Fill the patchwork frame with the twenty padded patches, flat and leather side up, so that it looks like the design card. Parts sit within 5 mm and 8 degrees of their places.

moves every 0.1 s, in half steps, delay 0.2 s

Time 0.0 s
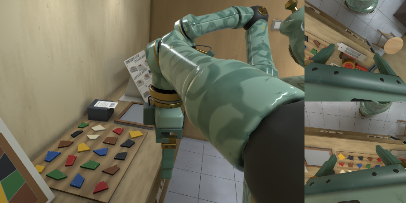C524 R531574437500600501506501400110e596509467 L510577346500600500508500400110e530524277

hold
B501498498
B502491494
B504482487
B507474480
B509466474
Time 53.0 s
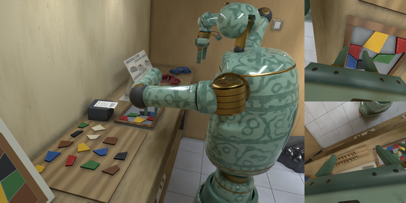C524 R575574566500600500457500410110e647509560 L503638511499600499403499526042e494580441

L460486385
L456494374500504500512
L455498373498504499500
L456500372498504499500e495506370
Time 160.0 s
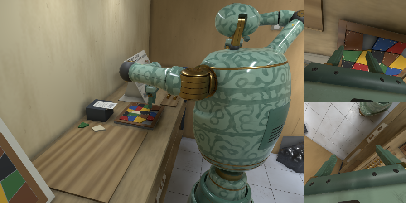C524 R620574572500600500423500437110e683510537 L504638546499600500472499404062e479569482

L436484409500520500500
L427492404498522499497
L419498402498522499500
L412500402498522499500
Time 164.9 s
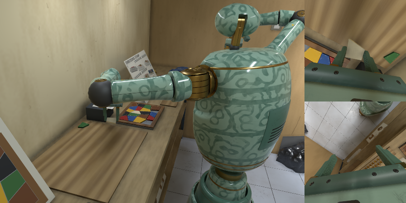C524 R620574572501600500423501437110e683510537 L458635490499600499400499502047e463570419

L578500524500594500500
L578500524500594500500
L578500524500594500500
L578500524500594500500
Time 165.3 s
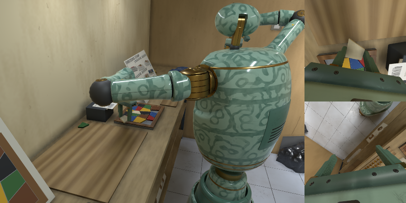C524 R620574572501600500423501437110e683510537 L474635495499600500423500564047e462571424

L576500523500592500500
L570506522499586497500
L562512520499576497500
L551518516500562500500
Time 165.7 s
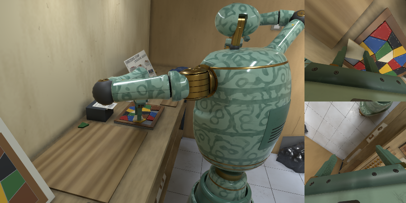C524 R620574572501600500423501437110e683510537 L490635500499600500480500598047e462575433

L539520512502546501500
L523516508500528500500
L512510502500514500500
L504506500500506500500
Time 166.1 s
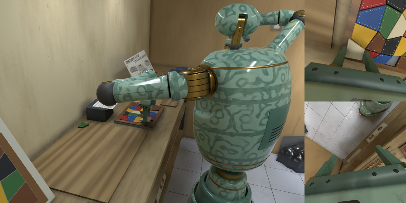C524 R620574572500600500423500437110e683510537 L499639503499600499521501598047e464579441

hold
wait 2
L500502500
L500504500
L500508500
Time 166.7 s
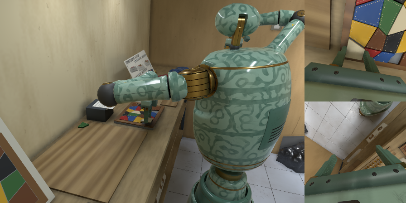C524 R620574572500600500423500437110e683510537 L500640504499600499525501597047e464581442

L500510500
hold
L501502498500498500510
L501500498500498500508
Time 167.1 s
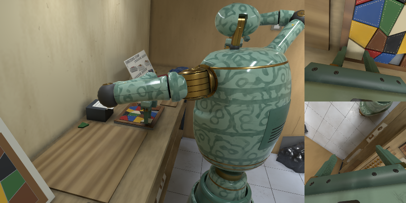C524 R620574572500600500423500437110e683510537 L500642504499600499525501597047e464582442

hold
L500500500
hold
hold
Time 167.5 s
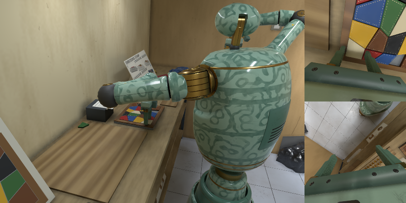C524 R620574572500600500423500437110e683510537 L500642504499600499524501597055e465582442

L500488500502500501500
L498478499502498501500
L491470495502486501500
L485470490502468501500
L475474484501446503500
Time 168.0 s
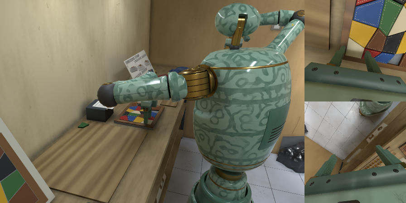C524 R620574572500600500423500437110e683510537 L500640504499600500524500597055e464581442

L463478480501428503500
L456486476502414501500
L451492473504406500504
L448498474504404500500
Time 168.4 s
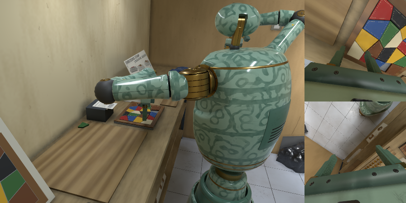C524 R620574572500600500423500437110e683510537 L495635501497600500489499599055e463575437

L445498475504406500500
L441500475503406499500
L435500477504404500500
L429500480504404500500
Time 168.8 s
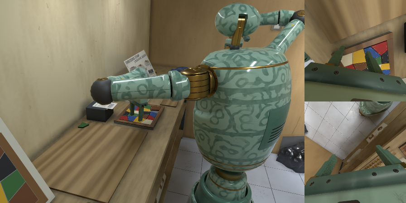C524 R620574572500600500423500437110e683510537 L484634496496600502428496570059e462572427

L421498482504404500500
L411498484504404500500
L405498487506406501500
L392500490506406501500
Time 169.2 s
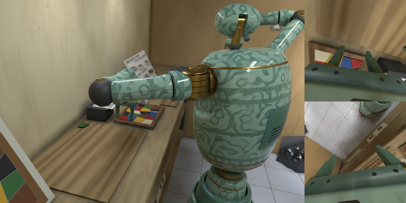C524 R620574572500600500423500437110e683510537 L469634491495600502400495507059e463570420

L379500492507406499500
L372504497507412499500
L374510502506422501500
L388516506505438503500
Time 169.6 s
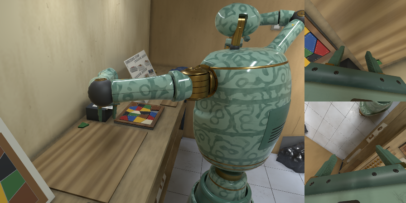C524 R620574572500600500423500437110e683510537 L447634489494600502419497442059e463569418

L408516507505456503500
L434514508504472505500
L458510507503486504500
L479504505501496503500
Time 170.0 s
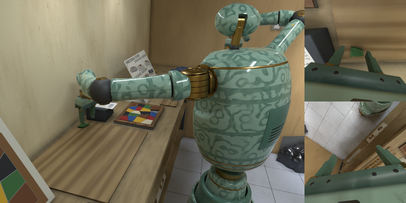C524 R620574572500600500423500437110e683510537 L423637490493600503454500411059e462571426

hold
hold
hold
L501512498502504501500
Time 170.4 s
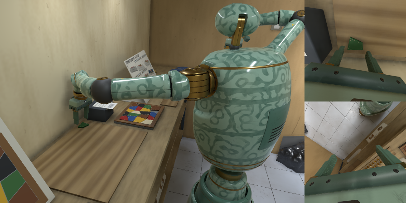C524 R620574572500600500423500437110e683510537 L418638491492600504461500408059e462572430

L501524498502506501500e500504500
L502528496
L501522498500502500500
L501516498
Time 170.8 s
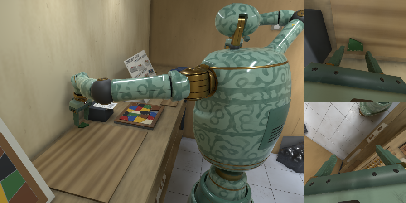C524 R620574572500600500423500437110e683510537 L418640490491600504458500409059e462573429

L500506500500502500495
hold
L502498501500500500495
hold
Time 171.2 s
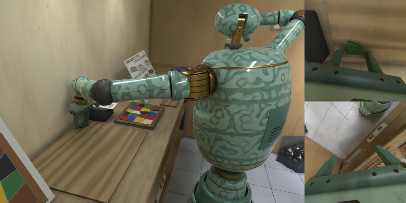C524 R620574572500600500423500437110e683510537 L418644490491600504457500410054e462574430

L500500500500500500495
hold
L501498498
L501488498500500500495
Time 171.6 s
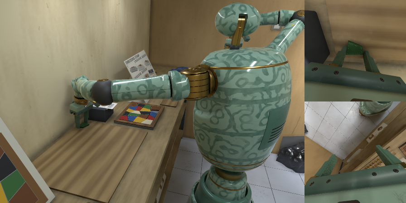C524 R620574572500600500423500437110e683510537 L418644490491600504457500410047e462574430

L510478499
L564468496501506498500
L627464491501514498500
L676466493499524497500
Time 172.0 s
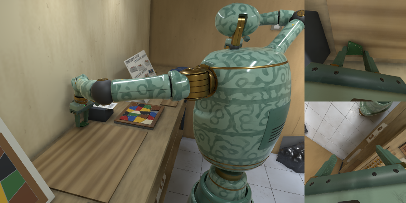C524 R620574572500600500423500437110e683510537 L418642490491600504457500410046e462573429

L698474500497530496500
L697486510497536496500
L682494521497540496500e494496524
L658498528497540496500
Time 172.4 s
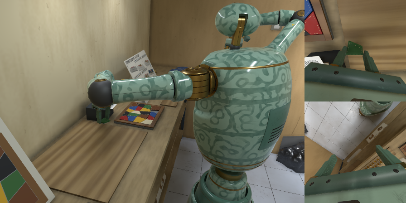C524 R620574572500600500423500437110e683510537 L450635490492599506444500417046e463569416

L635498536497540496500
L615500544499542497500
L597500548498542499500
L576500552500542500500
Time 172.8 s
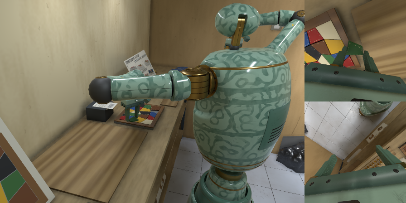C524 R620574572501600500423501437110e683510537 L483635495494600506423500436046e462569425

L563498556500540500500
L549498561501540498500
L539498562502540501500
L529500564502540501500
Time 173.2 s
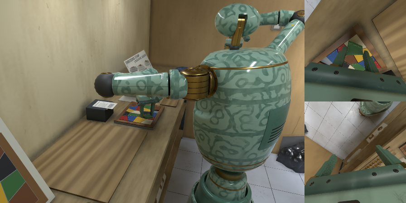C524 R620574572501600500423501437110e683510537 L500635506496600506408499461046e463571443

L521500566502540501500
L516498568502540501500
L513500568502540501500
L509506564502536501500
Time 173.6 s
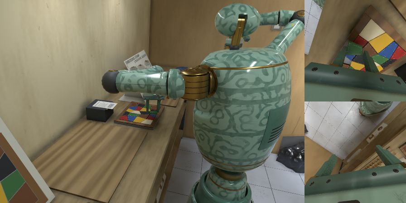C524 R620574572501600500423501437110e683510537 L506635520498600507401499490046e466573457

L505512557503532499500
L503518545503526499500
L503520533503518499500
L502516522504512500500
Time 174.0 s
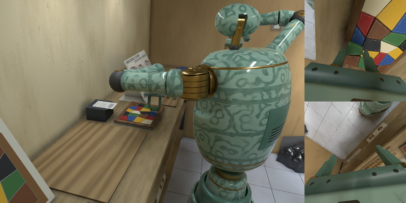C524 R620574572501600500423501437110e683510537 L508636533500600508401499516046e471576468

L501512510503506499500
L501506503
hold
hold
